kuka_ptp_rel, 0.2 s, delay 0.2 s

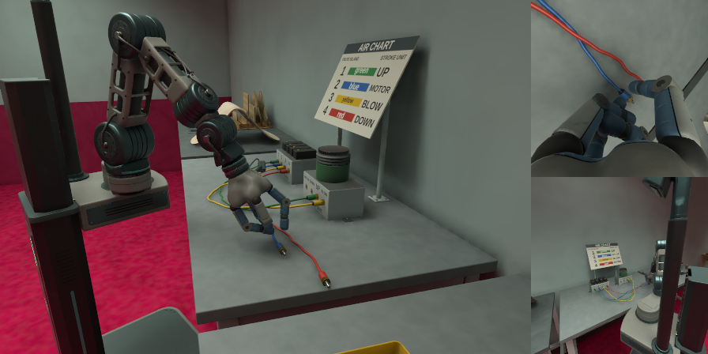R joints 104 -36 12 131 -9 12 47, 213 -516 43, 30 -34 -89, -40 -89 20, 0, tips 0 21 128, 34 0 158, 0 -19 96, 2 0 148. Torso joints 583. Base. Camera -270 -1094 420, 60 74 -31, 77 -63 -1

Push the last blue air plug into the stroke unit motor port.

PTP_REL {A1 -0.12, A2 0.08, A3 0.98, A4 0.35, A5 0.05, A6 -1.32, A7 -0.17}
